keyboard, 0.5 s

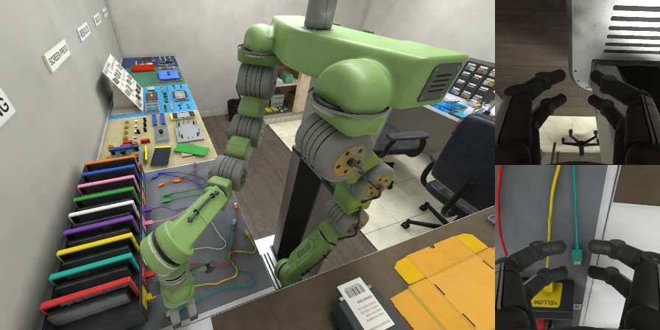R -142 633 219, -4 100 -2, 44 0 -90, 24, tips 18 -20 131, 18 20 130, -18 20 131, -18 -20 131. L 239 1033 397, 25 96 9, -35 0 94, 30, tips 18 23 147, 18 -23 147, -18 -23 147, -18 23 147. Base. Camera 1495, 3 63 78, 100 -4 0

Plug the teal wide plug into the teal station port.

R> f25 x1
